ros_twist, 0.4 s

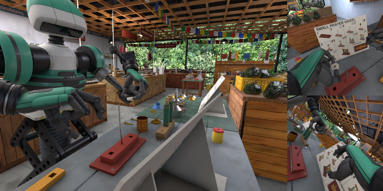R 461 -240 197, 37 45 -81, 52 62 59, 56, tips 15 12 124, 24 82 125, 6 83 125, -10 40 66, -21 39 60. L 457 -18 209, -8 -46 -89, -98 19 -1, 12, tips 18 -28 107, 18 -64 108, 7 -45 62, -10 -42 56, -22 -42 51. Base. Camera 730 -495 336, -41 89 -19, 91 42 1

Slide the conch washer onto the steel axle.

right_twist: {linear: {x: 0.000, y: 0.000, z: 0.000}, angular: {x: 0.00, y: 0.00, z: 0.00}}
right_gripper: {position: 0.057}
right_thumb: {thumb_x: 0.000, thumb_y: 0.000, thumb_z: 0.000}
right_index: {index_x: 0.000, index_y: 0.000, index_z: 0.000}
right_middle: {middle_x: 0.000, middle_y: 0.000, middle_z: 0.000}
right_ring: {ring_x: 0.000, ring_y: 0.000, ring_z: 0.000}
right_little: {little_x: 0.000, little_y: 0.000, little_z: 0.000}
left_twist: {linear: {x: -0.060, y: -0.065, z: -0.021}, angular: {x: 0.07, y: -0.03, z: 0.00}}
left_gripper: {position: 0.000}
left_thumb: {thumb_x: 0.000, thumb_y: 0.000, thumb_z: 0.000}
left_index: {index_x: 0.000, index_y: 0.000, index_z: 0.000}
left_middle: {middle_x: 0.000, middle_y: 0.000, middle_z: 0.000}
left_ring: {ring_x: 0.000, ring_y: 0.000, ring_z: 0.000}
left_little: {little_x: 0.000, little_y: 0.000, little_z: 0.000}
cmd_vel: {linear: {x: 0.000, y: 0.000}, angular: {z: 0.000}}
